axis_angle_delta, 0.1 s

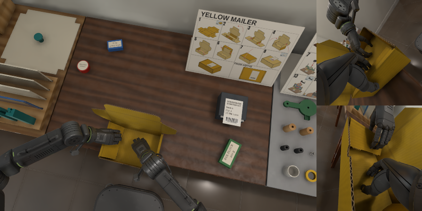R 422 -38 794, 0 0 -100, 68 74 0, 32, tips 14 18 104, 18 61 105, 3 66 104, -10 67 102, -23 68 92. L 450 91 830, 26 -3 -96, 3 100 -2, 46, tips 13 -10 105, 18 -68 105, 3 -69 106, -10 -69 102, -23 -70 91. Base. Camera 342 -141 1830, 28 6 -96, 20 -98 0

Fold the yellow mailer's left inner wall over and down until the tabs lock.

right position: -0.1 -0.2 -1.1; rotation: -0.90 0.36 0.23 0.4; gripper: 4.0; thumb: -0.1 -0.5 0.1; index: -0.1 0.4 0.1; middle: 0.0 0.0 0.0; ring: 0.0 0.0 0.0; little: 0.0 0.0 0.0
left position: 0.1 0.0 -1.1; rotation: 0.96 0.00 -0.29 1.6; gripper: 4.5; thumb: 0.0 0.0 0.0; index: 0.0 0.1 0.0; middle: 0.0 0.0 0.0; ring: 0.0 0.0 0.0; little: 0.0 0.0 0.0
base: 0.0 0.0 0.0
